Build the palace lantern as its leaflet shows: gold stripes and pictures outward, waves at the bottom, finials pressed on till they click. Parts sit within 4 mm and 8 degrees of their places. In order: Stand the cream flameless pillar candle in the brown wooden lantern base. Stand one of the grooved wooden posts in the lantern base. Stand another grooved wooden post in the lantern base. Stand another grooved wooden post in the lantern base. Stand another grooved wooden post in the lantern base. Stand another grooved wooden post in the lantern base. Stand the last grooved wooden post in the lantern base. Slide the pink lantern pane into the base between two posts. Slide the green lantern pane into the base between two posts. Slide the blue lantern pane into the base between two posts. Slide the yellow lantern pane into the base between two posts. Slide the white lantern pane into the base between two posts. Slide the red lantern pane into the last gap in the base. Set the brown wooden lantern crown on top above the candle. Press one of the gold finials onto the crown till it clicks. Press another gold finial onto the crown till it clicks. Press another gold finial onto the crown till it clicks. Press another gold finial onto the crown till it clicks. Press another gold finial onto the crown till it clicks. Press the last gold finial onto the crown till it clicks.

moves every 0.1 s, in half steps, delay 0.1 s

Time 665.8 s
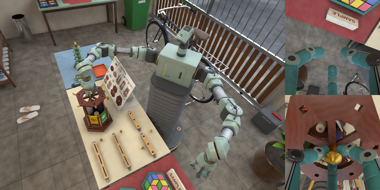C549 R429734447500600500508500600015t500485645i514508645m486508645e444686516 L598732323500600500402500519034t500525647i522487647m479487647e639682381

R531532458
R518538479
R510540492
R506526498
hold
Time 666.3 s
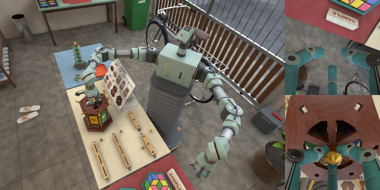C549 R434743439500600500507500600015t500485645i514508645m486508645e445690508 L598732323500600500402500519034t500525647i522487647m479487647e639681381

R503498501
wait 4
R501498504
hold
hold
hold
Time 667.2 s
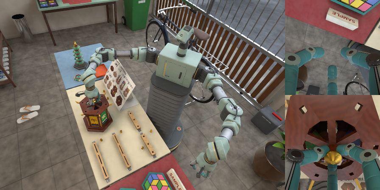C549 R434744439500600500507500600015t500485645i514508645m486508645e445691509 L598732323500600500402500519034t500525647i522487647m479487647e639681381

hold
R503500501
R502504499
R502508499
R504508499
R504510500
R504510500
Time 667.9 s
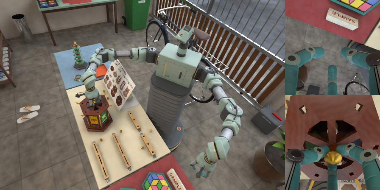C549 R434746438500600500507500600015t500485645i514508645m486508645e445692508 L598732323500600500402500519034t500525647i522487647m479487647e639681381

R503510501
R503508501
R503508501
R503508503
R503510503
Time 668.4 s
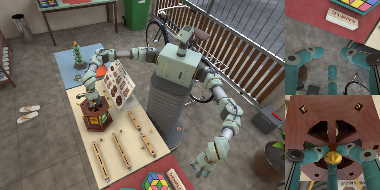C549 R434749438500600500507500600015t500485645i514508645m486508645e445694508 L598732323500600500402500519034t500525647i522487647m479487647e639681381

R503510503
R503510501
R503508501
R503508501
R503506501
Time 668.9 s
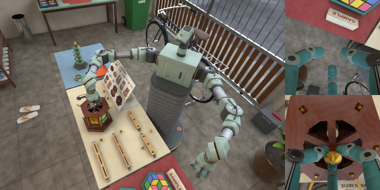C549 R434752438500600500507500600015t500485645i514508645m486508645e444695508 L598732323500600500402500519034t500525647i522487647m479487647e639681381

R503504501
hold
hold
hold
Rt500513493i481489488m518490489
R501498502t500502499i496498499m503498499
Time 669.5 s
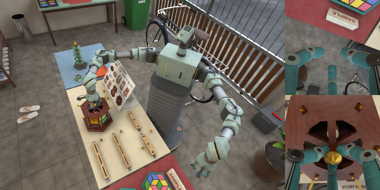C549 R434753438500600500507500600015t500485645i514508645m486508645e445696508 L598732324500600500402500519034t500525647i522487647m479487647e639682381

Rt500499500i501500500m499500500
Rt500498500i502501500m498501500
Rt500497500i503502500m498502500
Rt500494500i505503500m495503500
Rt500491500i507504500m492505500
Rt500492501
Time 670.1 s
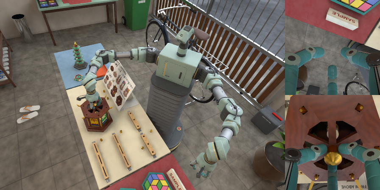C549 R434753438500600500507500600027t500479645i519511646m482510646e445696508 L598732323500600500402500519034t500525647i522487647m479487647e639682381

Ri504502501m496503501
R503494503m498501501
R503468503
R503436501t500502500i498499500m502499500
R507418497500508500500t500504499i495497498m505497498
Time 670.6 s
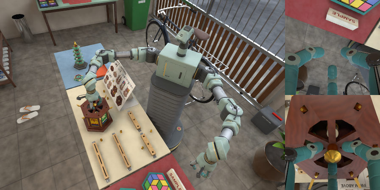C549 R434752438500600500507500600039t500473646i524514647m476514647e444695508 L598732323500600500402500519034t500525647i522487647m479487647e639682381

R517420494500516500500t500502500i498499500m502499500
R532432484503522501500t500504499i494497498m506497498
R548444474503524501500t500499501i501501501m499500501
R572454458503524501500
R591462447503524501500i503501501
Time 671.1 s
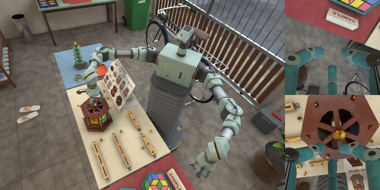C549 R440735435499600501520500598031t500476646i520512646m480511646e445688505 L598732324500600500402500519034t500525647i522487647m479487647e639681381

R605474439503524501500
R609486438503524501500
R611498437502524499500
R611508437502524499500
R609516438502524499500
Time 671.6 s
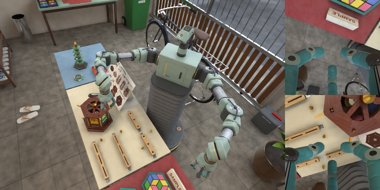C549 R463732420499600503539498592034t500475647i522512647m478512647e450685489 L599732323500600500402500519034t500525647i522487647m479487647e639682381

R609522438500524500500
R606530441500524500500e549538409
R606536441500524500500
R602542443502526499500
R601550443502526499500
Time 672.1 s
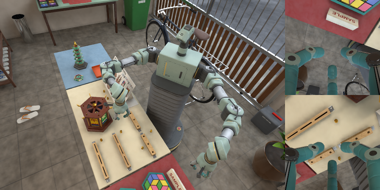C549 R487738406499600504555497583034t500475647i522512647m478512647e460691469 L599732323500600500402500519034t500525647i522487647m479487647e639681381

R597554445502524499500
R593560446500524500500
R588568450500524500500
R585576453500524500500
R578584456502524499500
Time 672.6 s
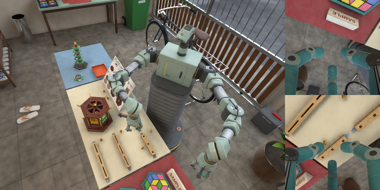C549 R508752393501600506571495571034t500475647i522512647m478512647e475701453 L599732323500600500402500519034t500525647i522487647m479487647e640681381

R571592461502524499500
R560600467500524500500e570558463
R552608472500524500500e564554472
R539612479500524500500
R529610485500524500500
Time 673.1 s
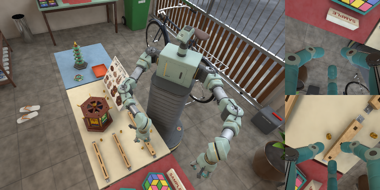C549 R523776384502600508583494556034t500475647i522512647m478512647e491715444 L599732323500600500402500519034t500525647i522487647m479487647e639682381

R517598494500522500500
R508580499500518500500e537540497
R501548502e521520499
hold
hold
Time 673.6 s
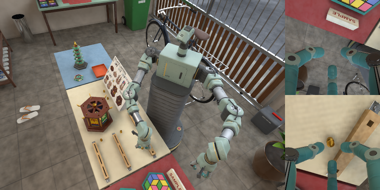C549 R526794382503600508590494544034t500475647i522512647m478512647e499725442 L599732323500600500402500519034t500525647i522487647m479487647e639681381

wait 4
R498496505
hold
hold
hold
R497516503
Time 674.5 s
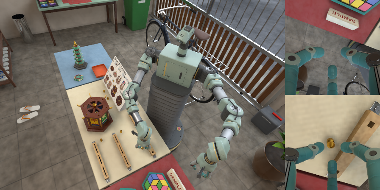C549 R526794382503600508590494544034t500475647i522512647m478512647e499725443 L599732323500600500402500519034t500525647i522487647m479487647e639681381

R495536504t500505500i496498500m504498500
R497546503
R499540503t500505500i496498500m505498500
R500522504t500505500i496498500m505498500
R500508504t500505500i496498500m504498500
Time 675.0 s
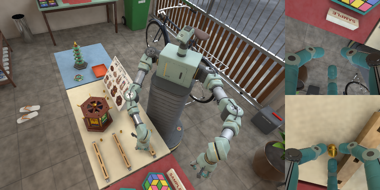C549 R525802382503600508590494544025t500480647i518510647m482510647e502729443 L599732323500600500402500519034t500525647i522487647m479487647e639681381

Rt500505500i496498500m504497500
Rt500505500i496497500m505497500
Rt500505500i496497500
Rt500505500i495497500m505497500
Rt500503498i496498497m505497497
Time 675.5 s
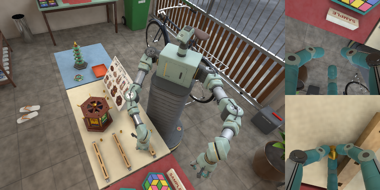C549 R525803382503600508590494544013t500487647i514507647m487507647e502730443 L599732323500600500402500519034t500525647i522487647m479487647e639681381

Rt500512493i484491490m516491490
Rt500520488i476486482m525486481
hold
Rt500520487i475486482m526485480
hold
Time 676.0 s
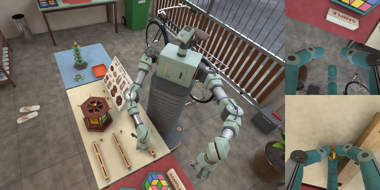C549 R525803382503600508590494544009t500489646i512506646m489507646e502730443 L599732323500600500402500519034t500525647i522487647m479487647e639681381

Rm526484480
R500494504t500521487i473485480m528483478
R498470505i472485479m528483477
R496438506t500522486i472485478
R488404509
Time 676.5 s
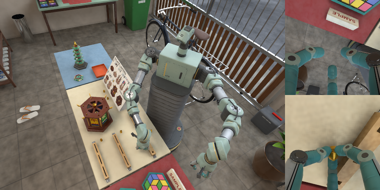C549 R525801382503600508590494544008t500489645i511506645m489506646e501729443 L599732323500600500402500519034t500525647i522487647m479487647e639681381

R481386511
R468378518
R458380524
R447384530m529483476
R438390534
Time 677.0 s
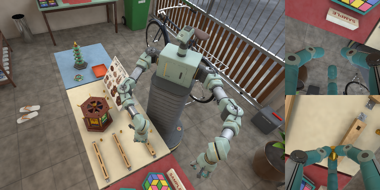C549 R519776385503600507590494544008t500489645i511506645m489506646e489715444 L599732323500600500402500519034t500525647i522487647m479487647e639681381

R429398539
R422404542
R415412547
R409418549e443450547
R406426550t500520487m531486476e445456553
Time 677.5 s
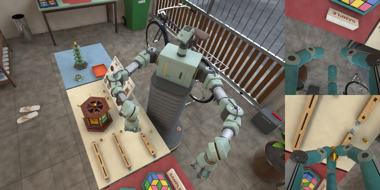C549 R502754394503600507590494544008t500490645i511507645m488504646e474700453 L599732323500600500402500519034t500525647i522487647m479487647e639681381

R402432552e448460556
R398438553
R397444555
R395452556
R393456557
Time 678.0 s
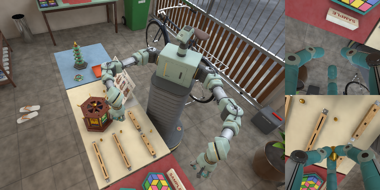C549 R480740405503600508590494544008t500490645i511507645m488504646e461690467 L599732323500600500402500519034t500525647i522487647m479487647e639681381

R391460558i472484478m532487476
R389466558
R388472559
R388478559
R388484559
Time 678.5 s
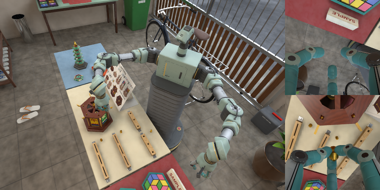C549 R454732418503600508590494544008t500490645i511506645m489505646e453683482 L599732323500600500402500519034t500525647i522487647m479487647e639681381

R389490558
R389498558
R389508558m532488476
R391522558
R397534555
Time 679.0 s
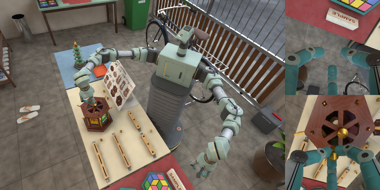C549 R429732431504600508590493544008t500490645i511506645m489505646e449681493 L598732323500600500402500519034t500525647i522487647m479487647e639681381

R415546547
R438554534
R465558520
R483558511
R496540506i471485477m533488475
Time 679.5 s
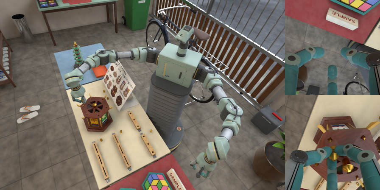C549 R413744439504600508589493544008t500490645i511506645m489505646e448686495 L598732323500600500402500519034t500525647i522487647m479487647e639681381

R501520504
hold
hold
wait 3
R507498502
hold
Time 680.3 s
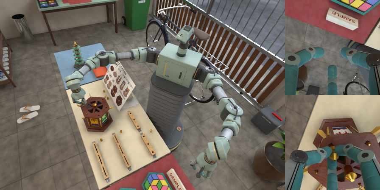C549 R412748439503600508590494544008t500490645i511506645m489505646e447689495 L598732323500600500402500519034t500525647i522487647m479487647e639681381

hold
Rt499519488i470485477m533489474
R503496501
hold
hold
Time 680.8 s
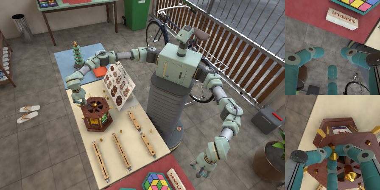C549 R412748439503600508590494544008t500490645i512506645m489506646e447689496 L598732323500600500402500519034t500525647i522487647m479487647e639681381

R503500501i470485476m534488474
R502504499
R503508497
R503510497t499519489
R502510499
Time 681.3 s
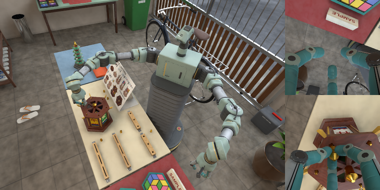C549 R412749439503600508590494544008t500490645i512506645m489506646e448690495 L598732323500600500402500519034t500525647i522487647m479487647e639681381

R503510501
R503510501
R503510501t499518489i470485477m533489475
R503510501
R503510501t499517490i471486478
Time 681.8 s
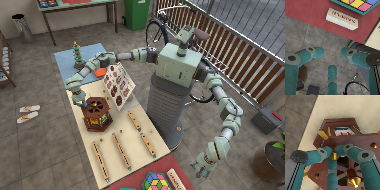C549 R412752438503600508590494544008t500491645i512507645m489506646e448692494 L598732323500600500402500519034t500525647i522487647m479487647e639681381

R503510503
R503512503m532490476
R503518503
R503522503
R503524503
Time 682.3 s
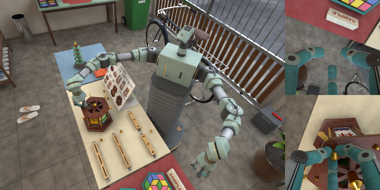C549 R412754438503600507590494544008t500491645i512507645m490506645e448693494 L599732324500600500402500519034t500525647i522487647m479487647e639681381

R501526504t500521486i470483477m528483477
R501500502
hold
hold
hold
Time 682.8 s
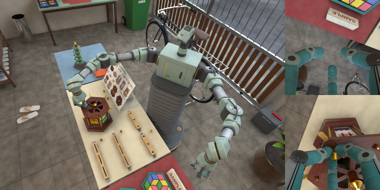C549 R412754438503600508590494544007t500491644i512506645m490506645e448693493 L599732323500600500402500519034t500525647i522487647m479487647e639682381

hold
hold
R504500505t500513493i480489488m519489488
R503498503t500502499i496498499m504498499
Rt500499500i501500500m499501500
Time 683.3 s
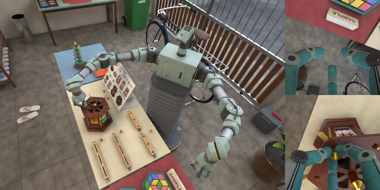C549 R412754438503600508590494544008t500491645i513506646m490506645e448693494 L599732323500600500402500519034t500525647i522487647m479487647e639681381

Rt500498500i502501500m498501500
Rt500497499i502502499m498502499
Rt500493500i504503499m495503500
R503498503t500488501i507505500m491505501
Ri507505500
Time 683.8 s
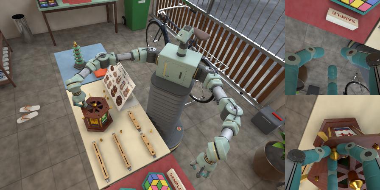C549 R412754438503600508590494544016t500486645i516508646m486508645e448693494 L598732323500600500402500519034t500525647i522487647m479487647e639681381

Rt500494501i503502501m495503501
Rt500498501
R504496505
Ri499500500
R501496504
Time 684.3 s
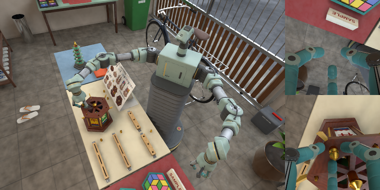C549 R412754438503600508590494544033t500476647i521512647m479512647e448692494 L598732323500600500402500519034t500525647i522487647m479487647e639681381

hold
hold
hold
R505472502
R507450502t500499500i501500500
R515442501
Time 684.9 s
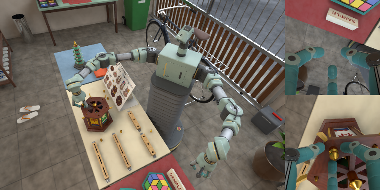C549 R412754438503600508590494544033t500476647i521512647m479512647e448692494 L598732323500600500402500519034t500525647i522487647m479487647e639681381

R530454500
R552462496498500501500
R574468492
R598474489
R617480486
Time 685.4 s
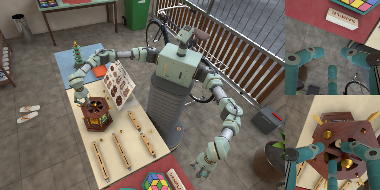C549 R420743437502600507590495544034t500475647i522512647m479512647e447687498 L598732323500600500402500519034t500525647i522487647m479487647e639681381

R625488486497500499500
R629494484
R629502484
R629506484498500501500
R628510482
